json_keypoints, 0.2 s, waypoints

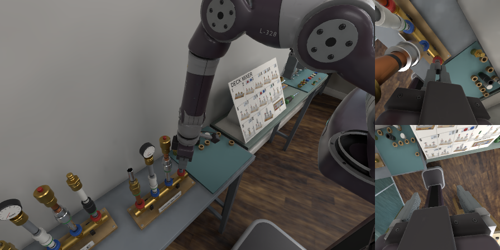R 327 -125 383, 0 0 -100, 0 -100 0, 94. L 448 290 120, 9 8 -99, 64 -77 0, 14. Base. Camera 124 585 677, 54 -53 -65, -69 -72 1
{"right": {"points": [327.3, -124.7, 502.7, 327.1, -67.8, 382.7, 327.1, -181.8, 382.8]}, "left": {"points": [437.3, 280.5, 239.5, 459.4, 276.8, 120.4, 437.5, 302.7, 120.4]}, "base": [0.0, 0.0, 0.000]}

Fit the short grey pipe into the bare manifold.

{"right": {"points": [327.4, -124.7, 502.7, 327.2, -67.7, 382.7, 327.2, -181.7, 382.8]}, "left": {"points": [436.5, 280.5, 227.7, 454.1, 282.1, 108.6, 441.3, 297.4, 108.5]}, "base": [0.1, 0.0, 0.000]}
